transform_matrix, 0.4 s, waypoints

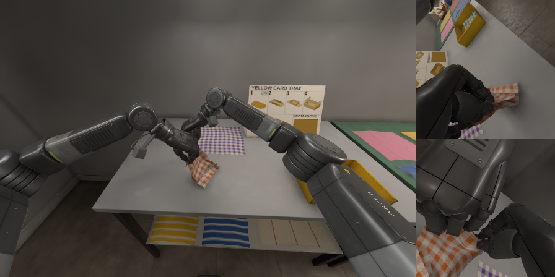R 555 86 976, 1 0 -100, 4 100 0, 0, tips 16 40 125, 21 53 126, 2 48 124, -12 47 121, -28 49 109. L 468 88 975, 20 -1 -98, 4 100 0, 0, tips 14 -39 125, 21 -51 125, 4 -49 127, -12 -47 122, -27 -49 110. Base. Head 2 34. Camera 120 5 1355, 78 3 -62, 4 -100 0
right matrix: -0.999 0.035 0.007 0.555 0.035 0.999 -0.002 0.086 -0.007 -0.002 -1.000 0.976; gripper: 0.000; thumb: 0.016 0.040 0.125; index: 0.021 0.053 0.126; middle: 0.002 0.048 0.124; ring: -0.012 0.047 0.121; little: -0.028 0.049 0.109
left matrix: -0.978 0.038 0.204 0.468 0.037 0.999 -0.006 0.088 -0.204 0.001 -0.979 0.975; gripper: 0.000; thumb: 0.014 -0.039 0.125; index: 0.021 -0.051 0.125; middle: 0.004 -0.049 0.127; ring: -0.012 -0.047 0.122; little: -0.027 -0.049 0.110
base: 0.000 0.000 0.000
head: 0.036 0.594

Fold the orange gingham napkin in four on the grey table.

right matrix: -1.000 0.021 0.002 0.552 0.021 1.000 -0.003 0.081 -0.002 -0.003 -1.000 1.027; thumb: 0.020 0.079 0.104; index: 0.019 0.027 0.114; middle: 0.005 0.040 0.120
left matrix: -0.979 0.021 0.203 0.465 0.021 1.000 -0.001 0.082 -0.203 0.003 -0.979 1.028; thumb: 0.020 -0.078 0.103; index: 0.019 -0.031 0.116; middle: 0.005 -0.036 0.119; ring: -0.012 -0.048 0.121
head: 0.034 0.594
